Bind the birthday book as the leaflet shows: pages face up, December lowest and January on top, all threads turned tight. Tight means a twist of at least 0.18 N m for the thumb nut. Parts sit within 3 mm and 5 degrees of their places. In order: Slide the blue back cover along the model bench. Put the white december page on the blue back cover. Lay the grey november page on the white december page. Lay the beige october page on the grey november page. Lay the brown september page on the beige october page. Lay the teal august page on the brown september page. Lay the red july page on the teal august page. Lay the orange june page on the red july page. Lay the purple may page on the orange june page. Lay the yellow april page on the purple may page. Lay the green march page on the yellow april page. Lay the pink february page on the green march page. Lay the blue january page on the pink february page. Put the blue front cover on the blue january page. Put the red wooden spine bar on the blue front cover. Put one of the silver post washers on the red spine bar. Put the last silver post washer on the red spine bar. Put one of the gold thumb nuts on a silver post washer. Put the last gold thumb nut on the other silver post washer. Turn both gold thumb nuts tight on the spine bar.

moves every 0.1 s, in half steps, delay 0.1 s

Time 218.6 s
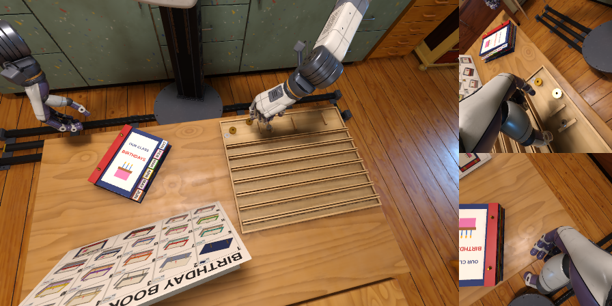C566 R403638334561579510441553439031t515524624i521570625m504570625r487571621l473573609e331598404 L543637345516599502598483511049t515497624i515409626m506457574r490460566l479461560e591573414

L582544521500490500500
L553546513
L525540506500498498500
L506526501
hold
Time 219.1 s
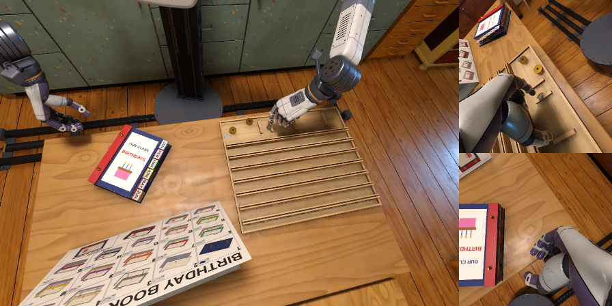C566 R403638333560579510441553439031t515524624i521570625m504570625r487571621l473573609e331598404 L558647349516599503597483517049t515497624i515409626m506457574r490460566l479461560e593571423

L500502500
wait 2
L498502498
L496508496
L496516496
L496522498
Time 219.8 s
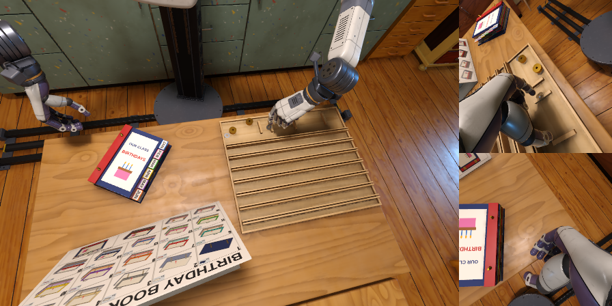C566 R403638333560579510441553439031t515524624i521570625m504570625r487571621l473573609e331598404 L558649348517599503597483517049t515497624i515409626m506457574r490460566l479461560e593571422

L498520498
L500512498
L500504500
hold
hold
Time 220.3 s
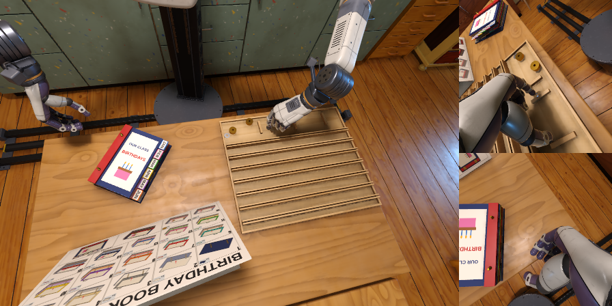C566 R403638333560579510441553439031t515524624i521570625m504570625r487571621l473573609e331598404 L558652348517599503597483516049t515497624i515409626m506457574r490460566l479461560e593572420

hold
L500502500
L500506500
L500510500
L500512500
L500510500
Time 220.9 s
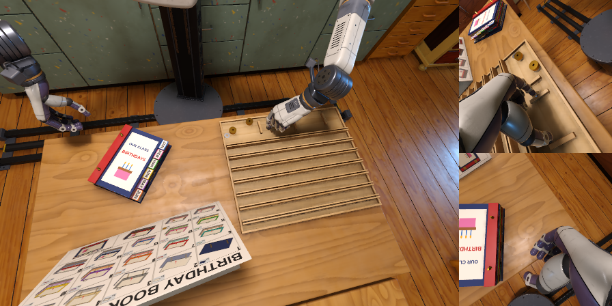C566 R403638333560579510441553439031t515524624i521570625m504570625r487571621l473573609e331598404 L558654348517599503597483516049t515497624i515409626m506457574r490460566l479461560e592572420

hold
hold
L500502500500498500500
hold
hold
hold
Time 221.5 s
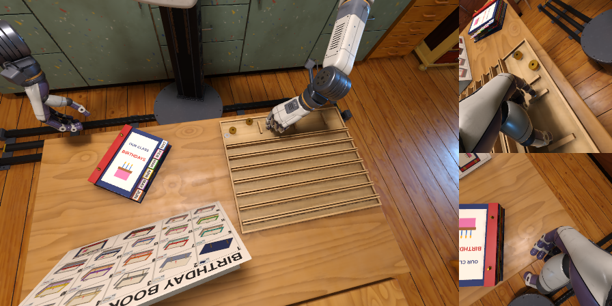C566 R403638334561579510441553439031t515524624i521570625m504570625r487571621l473573609e331598404 L557655348516599503597483517049t515497624i515409626m506457574r490460566l479461560e592573420

L500502500
L498504498
L496506498
L496506498
L496504498i500501499
L496504498
L496506498
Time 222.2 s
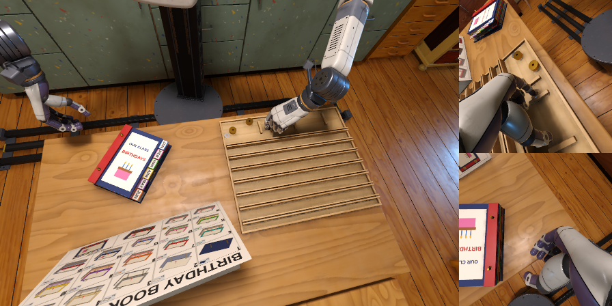C566 R403638333561579510441553439031t515524624i521570625m504570625r487571621l473573609e331598404 L556655348516599503597483517049t515497624i515410625m506457574r490460566l479461560e592573419

L496504498
Li500499501
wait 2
L500504500i500497500
hold
Li500496500
hold
L500504498i500495500
L497504492500502498500
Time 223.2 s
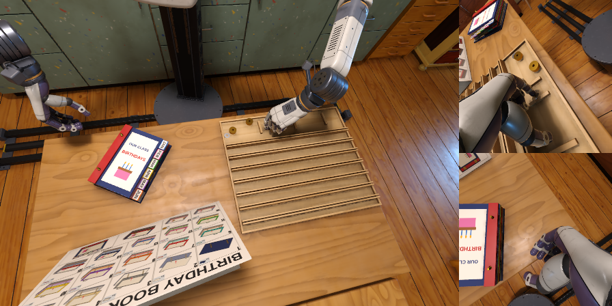C566 R403638334561579510441553439031t515524624i521570625m504570625r487571621l473573609e331598404 L556656348516599503597484517048t515497624i515411626m506457574r490460566l479461560e592573419

L497504484i500495499
L494504476
L494504472
L493502470
L493502470
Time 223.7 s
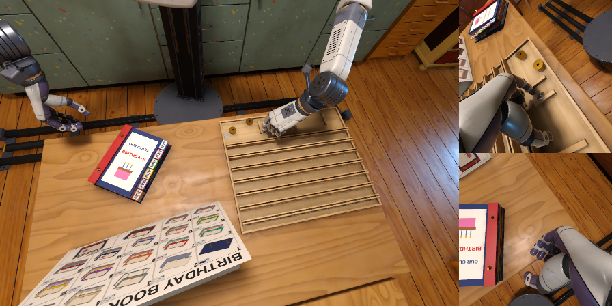C566 R403638334560579510441553439031t515524624i521570625m504570625r487571621l473573609e331598404 L554656344516599503597483516050t515497624i516408625m506457574r490460566l479461560e591575415

L491504469i498497500
L486504475
L479504486
L475506494
L472506497
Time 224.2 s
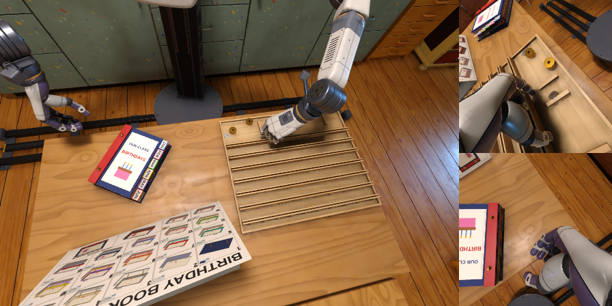C566 R403638334560579510441553439031t515524624i521570625m504570625r487571621l473573609e331598404 L552656338516599503597483517049t515497624i515409626m506457574r490460566l479461560e589577410

L472506502
L473506508i500496499
L475506514
L476506518
L478506520i501496499
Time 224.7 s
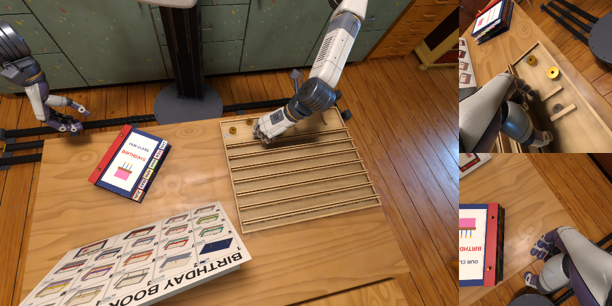C566 R403638334561579510441553439031t515524624i521570625m504570625r487571621l473573609e331598404 L545656339516599502597483517049t515497624i514410625m506457574r490460566l479461560e589578410

L478506518
L479506516i502497500
L483506514
L491506511
Li502498501
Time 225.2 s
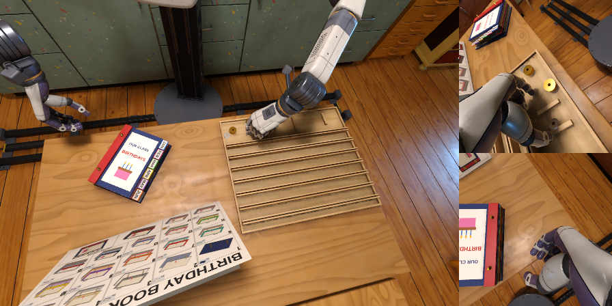C566 R403638334561579510441553439031t515524624i521570625m504570625r487571621l473573609e331598404 L540656342516599502597483517050t515497624i514409625m506457574r490460566l479461560e590577411

hold
hold
L500496502
L504486504i502498500
L521474506
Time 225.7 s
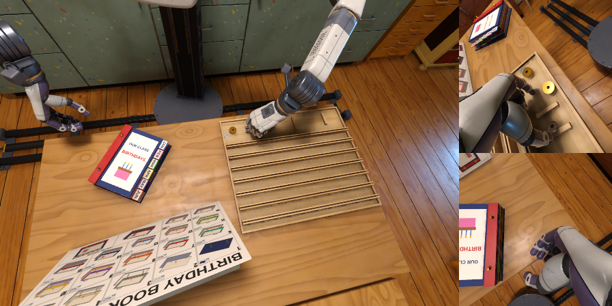C566 R403638333560579510441553439031t515524624i521570625m504570625r487571621l473573609e331598404 L539655343516599503597483517050t515497624i516407626m506457574r490460566l479461560e590577411

L543470512i499502500
L566478518502500500500
L578490521
L568506518
L547514512
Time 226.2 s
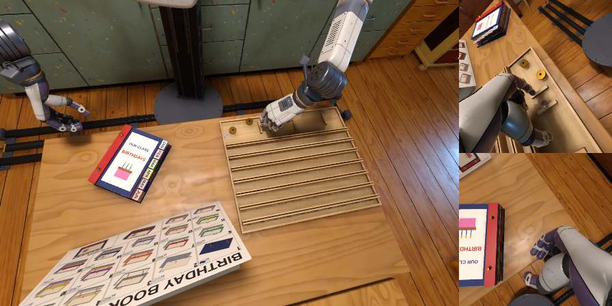C566 R403637333561579510441553439031t515524624i521570625m504570625r487571621l473573609e331598404 L553650347517599503597483517050t515497624i515409626m506457574r490460566l479461560e592573418

L525516508
L510514503
hold
hold
hold
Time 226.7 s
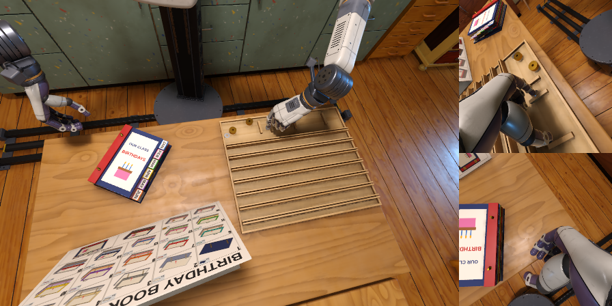C566 R403638333560579510441553439031t515524624i521570625m504570625r487571621l473573609e331598404 L558653349517598504597483516050t515497624i515409626m506457574r490460566l479461560e593572420

hold
L500504500
L500506500
L500510500
L500510500
L500500500
Li500501500
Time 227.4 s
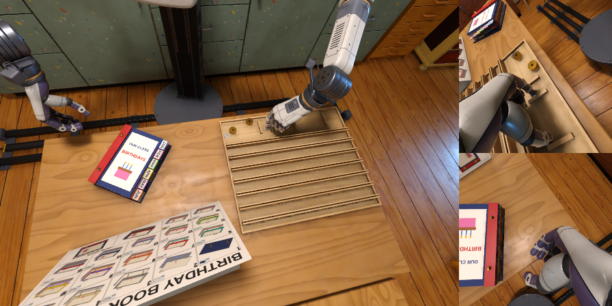C566 R403638334561579510441553439031t515524624i521570625m504570625r487571621l473573609e331598404 L557654349517599503597483516050t515497624i515408626m506457574r490460566l479461560e592573420

Li500502500
hold
hold
hold
hold
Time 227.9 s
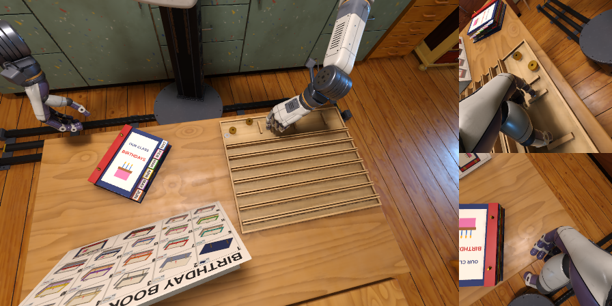C566 R403638333561579510441553439031t515524624i521570625m504570625r487571621l473573609e331598404 L558654349517599503597483516050t515497624i515409625m506457574r490460566l479461560e593573420

L500502500i501502500
L498504500
L498508500
L496508500
L496508500
L496508500
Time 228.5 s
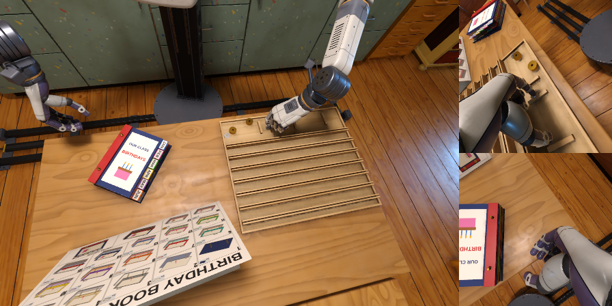C566 R403638334561579510441553439031t515524624i521570625m504570625r487571621l473573609e331598404 L557655348517599503597483517049t515497624i515411625m506457574r490460566l479461560e592573420

L498506500
L500504500i500498500
L500504500
Li500497500
hold
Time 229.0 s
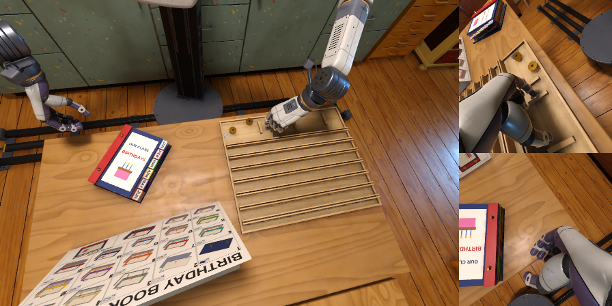C566 R403638334561579510441553439031t515524624i521570625m504570625r487571621l473573609e331598404 L556655348516599503597483517048t515497624i515412625m506457574r490460566l479461560e592573420

Li499496500
hold
hold
L498502500i500498500
L496504498
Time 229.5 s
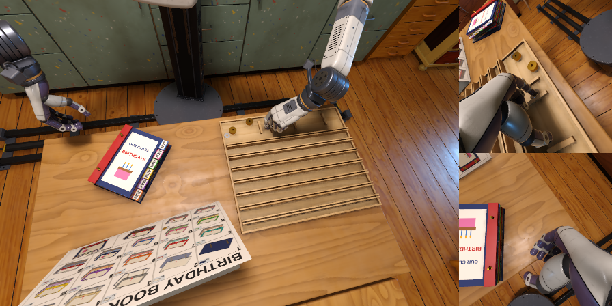C566 R403638333561579510441553439031t515524624i521570625m504570625r487571621l473573609e331598404 L556655348517599503597483517050t515497624i514408625m506457574r490460566l479461560e592573419

L494504499i501500500
L494504499i500501500
L494506497
L493504495i500499500
L495504492
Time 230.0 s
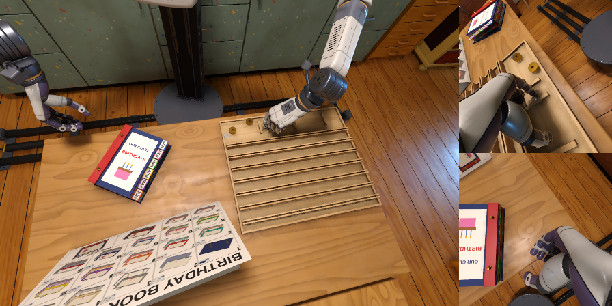C566 R403637334561579510441553439031t515524624i521570625m504570625r487571621l473573609e331598404 L555656348516599503597483516048t515497624i515411626m506457574r490460566l479461560e592574419

L495504488
hold
Li499496500
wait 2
Li499495499
L500502498
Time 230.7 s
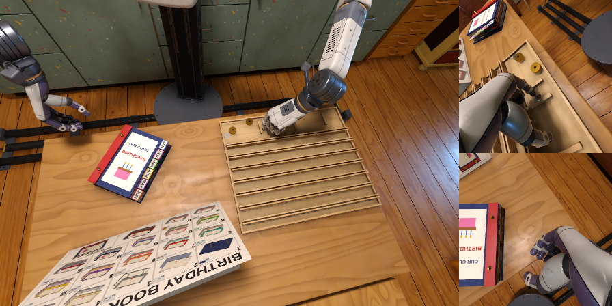C566 R403637334561579510441553439031t515524624i521570625m504570625r487571621l473573609e331598404 L554656347516599503597483516049t515497624i515411626m506457574r490460566l479461560e592574417

L502494500
L505488506
L508484521i500499500
L511490533i500502500
L511506531i500503500
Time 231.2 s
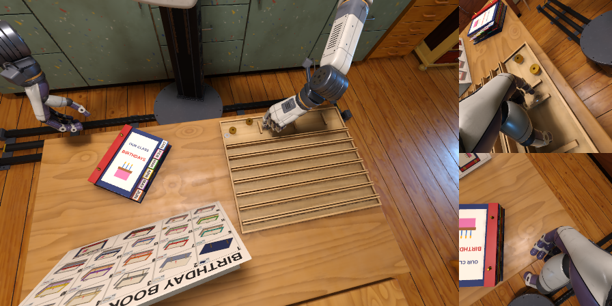C566 R403638333561579510441553439031t515524624i521570625m504570625r487571621l473573609e331598404 L555653349517598503597483516051t515497624i514406625m506457574r490460566l479461560e592573419

L508516519
L504516500
L505508488
L504504482
L504502480
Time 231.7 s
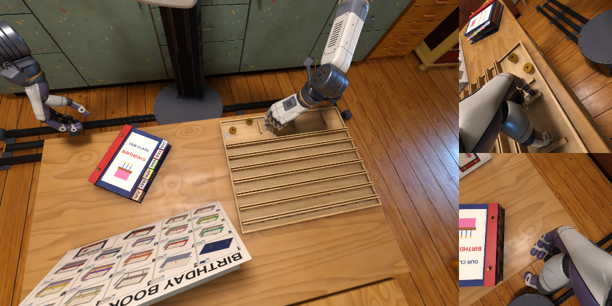C566 R403638333561579510441553439031t515524624i521570625m504570625r487571621l473573609e331598404 L557656351517599503597483516050t515497624i515409625m506457574r490460566l479461560e593572422

L504502480i500500501
L504502480
L504502480
L504504480i500501500
L505504484
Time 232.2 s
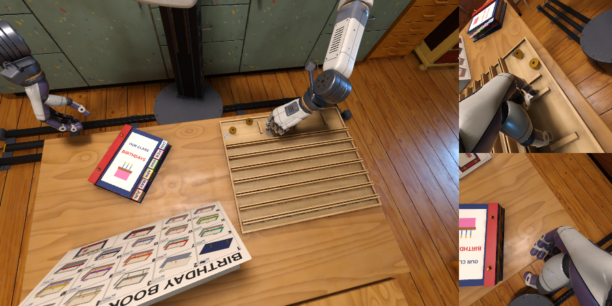C566 R403638334561579510441553439031t515524624i521570625m504570625r487571621l473573609e331598404 L558656346516599504597483516049t515497624i515409626m506457574r490460566l479461560e592574418

L503504488
hold
Li499500499
hold
hold
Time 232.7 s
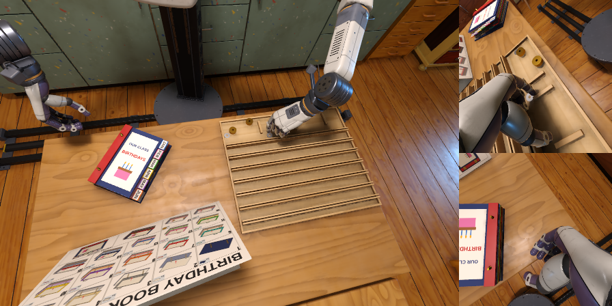C566 R403638334561579510441553439031t515524624i521570625m504570625r487571621l473573609e331598404 L558656344516599503597483516049t515497624i516410625m506457574r490460566l479461560e591575416

Li499500500
hold
L502500500
L502496500
L502492498
L503488488
L504490478
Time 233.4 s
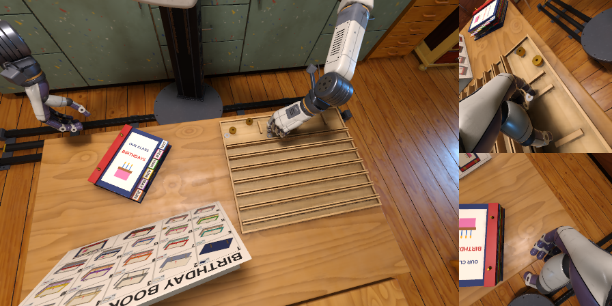C566 R403638333560579510441553439031t515524624i521570625m504570625r487571621l473573609e331598404 L558655344517599504597483516049t515497624i515410625m506457574r490460566l479461560e592575417

L504498480
L501504490
L500504496
L500502500
hold
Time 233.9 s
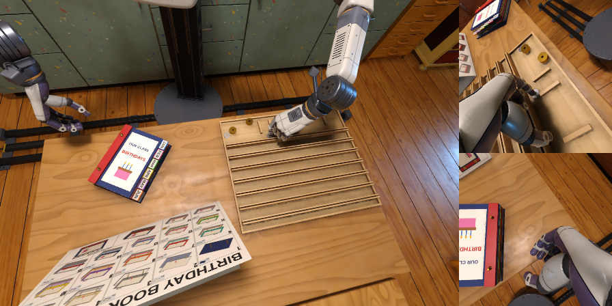C566 R403638333560579510441553439031t515524624i521570625m504570625r487571621l473573609e331598404 L559654341517599504597483516049t515497624i514410625m506457574r490460566l479461560e591576414

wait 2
L500502500
L500506500
L500510500
L500512500
L500500500
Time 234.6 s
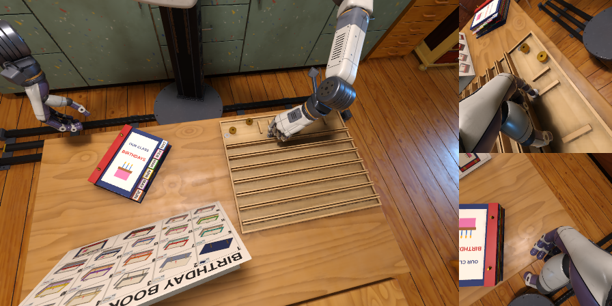C566 R403638333560579510441553439031t515524624i521570625m504570625r487571621l473573609e331598404 L559655341517599503597483516049t515497624i514410625m506457574r490460566l479461560e591576414

Li501499500
hold
hold
hold
Li500499501
hold
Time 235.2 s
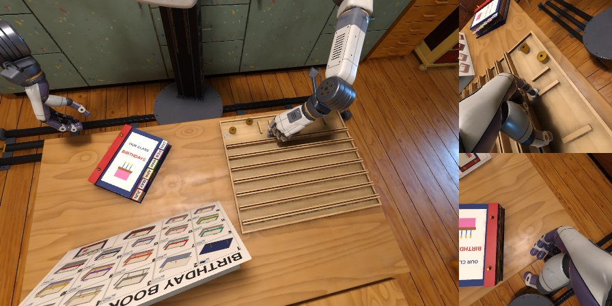C566 R403638334561579510441553439031t515524624i521570625m504570625r487571621l473573609e331598404 L559655341517599503597483517049t515497624i515409625m506457574r490460566l479461560e591576414

L500502500
L498504498
L492504495
L483504491500500498500i499499499
L477506490i499498499
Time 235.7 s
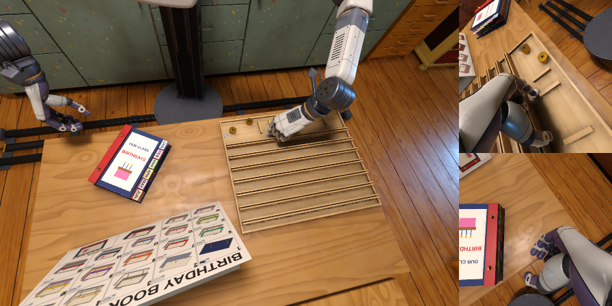C566 R403637334560579510441553439031t515524624i521570625m504570625r487571621l473573609e331598404 L558655340517599503597483517049t515497624i515411626m506457574r490460566l479461560e591577414

L473506490
L473506492i500495499
L473506494
L474506496i500494499
L474506498i500494500
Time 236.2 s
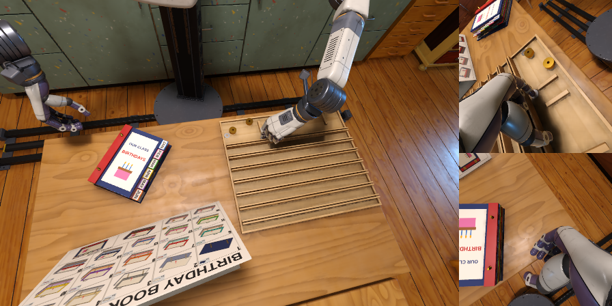C566 R403638334560579510441553439031t515524624i521570625m504570625r487571621l473573609e331598404 L552656338517598503597483517048t515497624i515412625m506457574r490460566l479461560e590578411

L474508502
L475508510i501494500
L477508516
L478508518
L477508516
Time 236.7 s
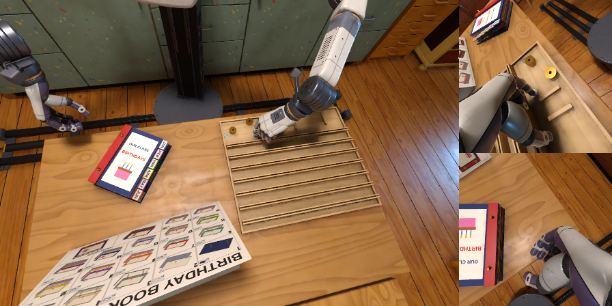C566 R403638334561579510441553439031t515524624i521570625m504570625r487571621l473573609e331598404 L546655340517599503597483517050t515497624i514409625m506457574r490460566l479461560e589578411

L477508516i502496500
L481508516
L485508513
Li502497500
L496508504i503497500
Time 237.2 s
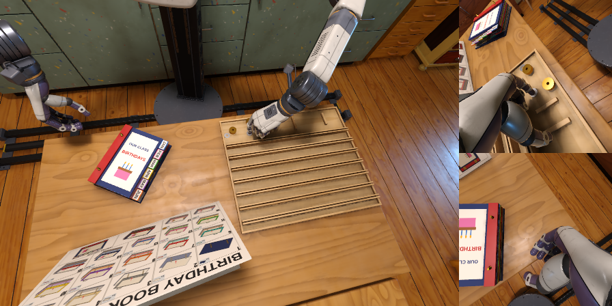C566 R403638334561579510441553439031t515524624i521570625m504570625r487571621l473573609e331598404 L541655343517599502597483517050t515497624i514408625m506457574r490460566l479461560e590578412

Li503498500
hold
Li502499500
L500506504t500498498i500504496
L500500504t501491492i500513483
L500492502t501488483i500514483
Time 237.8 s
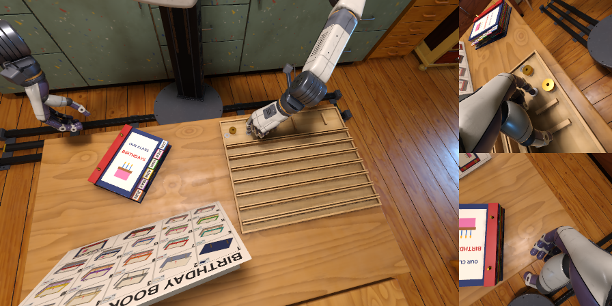C566 R403638334561579510441553439031t515524624i521570625m504570625r487571621l473573609e331598404 L541656343517599503597483517049t515497624i516408624m506457574r490460566l479461560e590578412

L500480498t501490485i501511488
L500474500t500491490i501510497
L500476500t501490497i501507500
L498482500500502502500t501494499i501505500
L492480497500510504500i500503500
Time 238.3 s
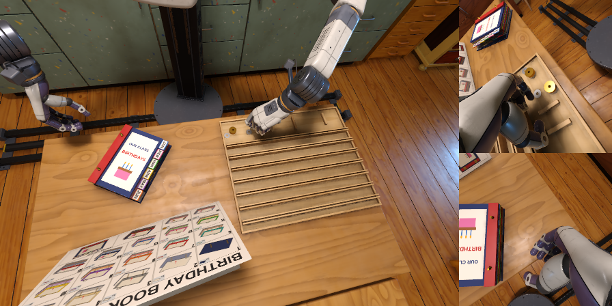C566 R403638333561579510441553439031t515524624i521570625m504570625r487571621l473573609e331598404 L541651343518598503597482517022t516480607i517429608m506457574r490460566l479461560e590577413

L482476496501520506500
L465490491501532510500
L457510490501542514500
L459532490501550516500t500499499i501503499r500500499l500500499
L471544493503550516500t500497500i500501500r500501500l500499500
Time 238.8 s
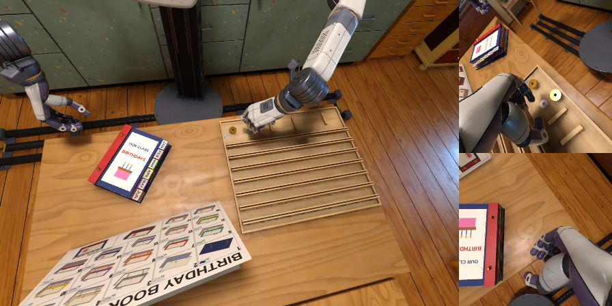C566 R403638334560579510441553439031t515524624i521570625m504570625r487571621l473573609e331598404 L534649342511599500599489496017t517477607i517432608m506457574r490460566l479461560e588579407

L484548495503542512500t500499499i501502499r500500499l500500499
L492542499503530510500t500499500i500499500r500500501l500500501
L496528500503518506500t500499500
L500518500
hold
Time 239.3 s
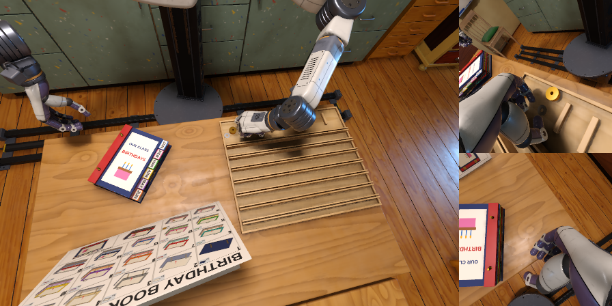C566 R403638333560579510441553439031t515524624i521570625m504570625r487571621l473573609e331598404 L530659341500600501593500464014t517474606i518433607m506457574r490460566l479461560e582587398

Ll500500499
hold
hold
L500502500500502500500
L500504502498506500500
L500508504498510500500
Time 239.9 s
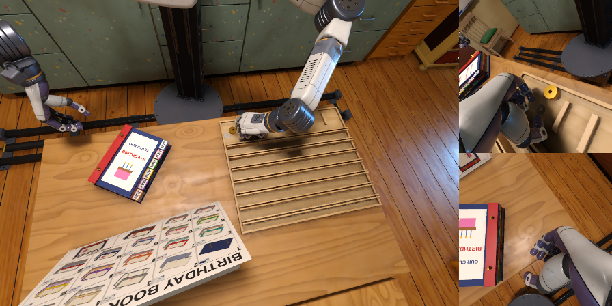C566 R403638333561579510441553439031t515524624i521570625m504570625r487571621l473573609e331598404 L530660341500600501593500462014t517474606i518433607m506457574r490460567l478461559e582588398

L500510504
L500510502500504500500
L500510500
L500510500
hold
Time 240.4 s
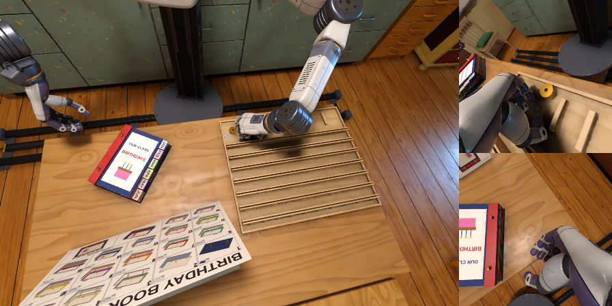C566 R403638333560579510441553439031t515524624i521570625m504570625r487571621l473573609e331598404 L530662341500600500591500458014t517474606i518433607m506457574r490460567l478461559e582589397

L500500500
Li499499501
hold
Li499499501
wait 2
Lt500498500i500501501
Lt500495500i500504500
Li500505500
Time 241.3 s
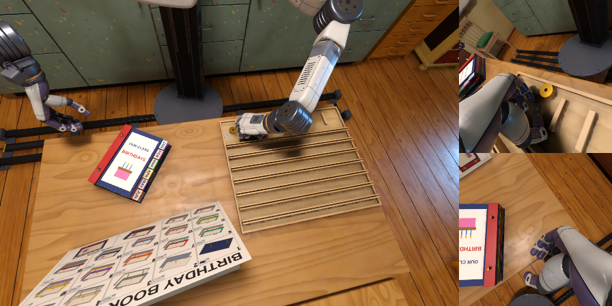C566 R403638333560579510441553439031t515524624i521570625m504570625r487571621l473573609e331598404 L530662341500600500591500458014t517473606i517433607m506457574r490460567l478461559e581589397

Li500505500
Lt500498500i500505500
Li500504500
Lt500503500i500505500
Lt500500499i500501499r500500499
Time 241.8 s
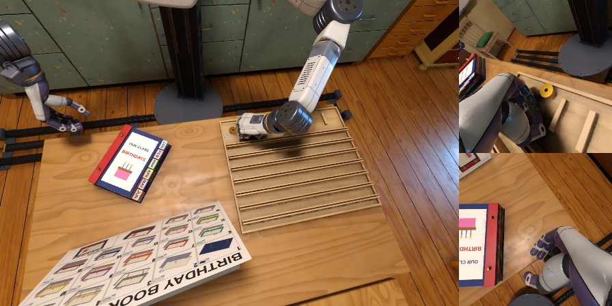C566 R403638334561579510441553439031t515524624i521570625m504570625r487571621l473573609e331598404 L530662341500600500591500458006t517469606i518439608m506457574r490460567l478461559e581589397

Lt501497498i501502498m500500497r500500497l501499498
Li500501499
L500502500t500496498i500503499m500500497r500500497l501499497
Lt500497499m500500497r500500497
Lm500500497r500500497l500500498
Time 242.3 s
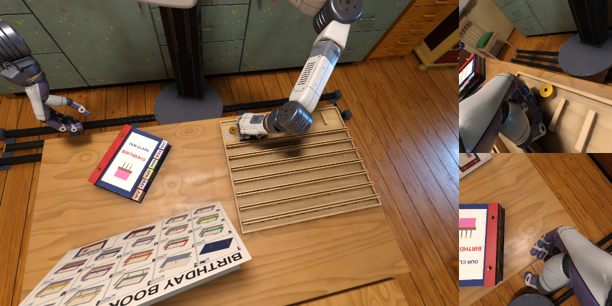C566 R403638333560579510441553439031t515524624i521570625m504570625r487571621l473573609e331598404 L530662341500600500591500458005t518468606i518439607m507457571r490460564l479460557e581589397

Lm500500497r500500497l500500498
L500504500
Lm500500497r500499497l500499498
hold
hold
L500498500
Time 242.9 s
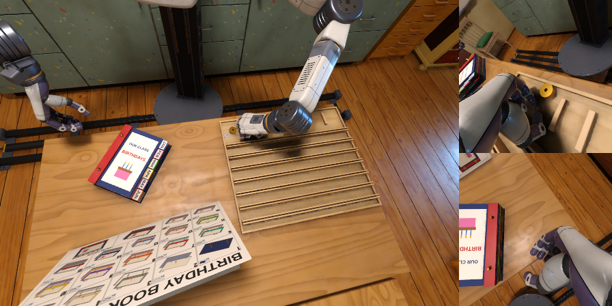C566 R403638334561579510441553439031t515524624i521570625m504570625r487571621l473573609e331598404 L530662341500600500591500458005t518468606i518440607m507456565r490459559l479459553e581589397

L500492500i501504499m500499499r499499499l500500499
L500482500
L500476500t500499499i501503499m500499500r500499500
L500472500m500500502r500500501l501500501
L500468500500498500500r500500502l501501502
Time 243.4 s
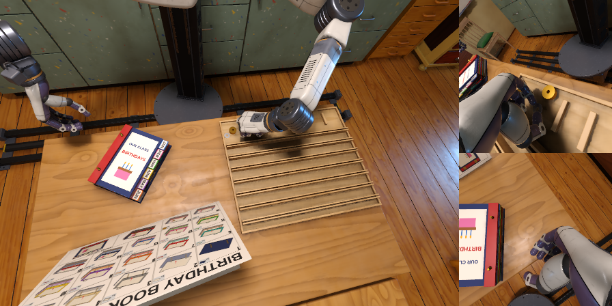C566 R403638333561579510441553439031t515524624i521570625m504570625r487571621l473573609e331598404 L530659341500600500591500458006t518468607i518440608m507456564r490458557l478459552e582588398

L496450498500494500500m500501503
L490430495500490500500
L465416487500484500500
L436414476500478500500
L407432466500474500500
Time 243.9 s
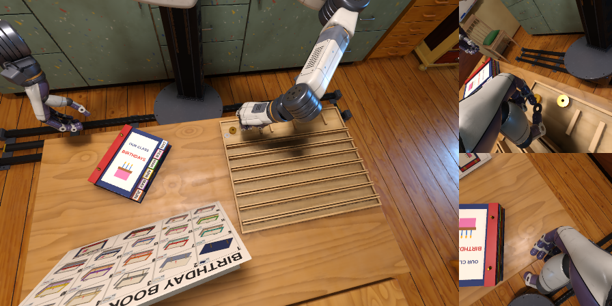C566 R403638334560579510441553439031t515524624i521570625m504570625r487571621l473573609e331598404 L527645340501600500593499464005t518468607i519439608m507456568r490458560l479460554e584584399

L390456460502472500500e467502447
L382474456500472502500e456508438
L382484456500472500500e450510436
L382490458500472500500e446510439
L380494456498470500500e440508437
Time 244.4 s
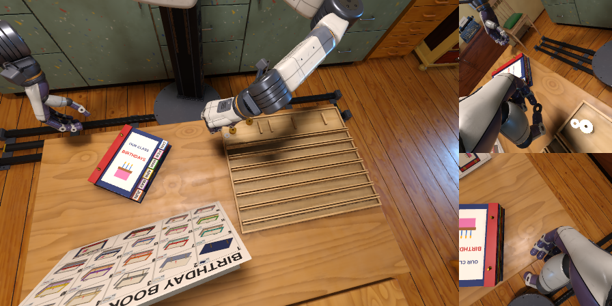C566 R403638333560579510441553439031t515524624i521570625m504570625r487571621l473573609e331598404 L500633330501600501599499488005t518468607i519439608m507456568r490458560l479460554e575585386

L379498454498470502500t499498499i500504498m500500499e434506438
L379500454498472502500t499497498i500505497m500499498r500500499l500499499
L382504456498472500500t500496498
L380506456500470500500i501506498m500499498r500499498
L380508456500470500500l500500499
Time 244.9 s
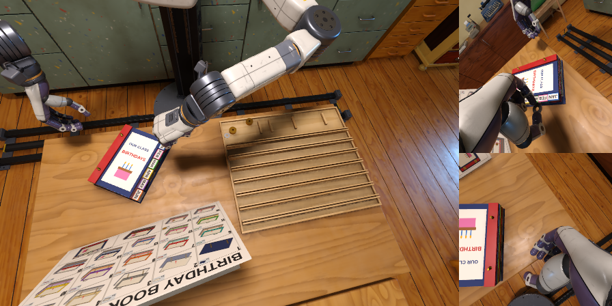C566 R403638333560579510441553439031t515524624i521570625m504570625r487571621l473573609e331598404 L469633318500600501599499513006t517468607i518440608m507456566r490458559l478459553e557586369

L380508456498470500500
L380514456498470500500e398498459
L381516454498470500500e393496465
L384522456498472500500e385500472
L388528458498474500500e384506482
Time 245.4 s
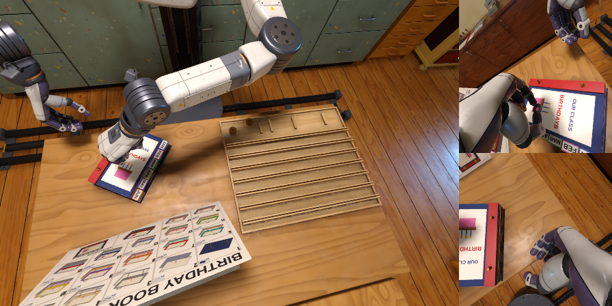C566 R403638333560579510441553439031t515524624i521570625m504570625r487571621l473573609e331598404 L439635307500600501592499538006t518468607i518440609m507455565r490458558l478459552e531587357

L407540466498478500500e399512493
L433548474498482500500
L465548485
L489538493498494500500
L502522498t500497498i501505497
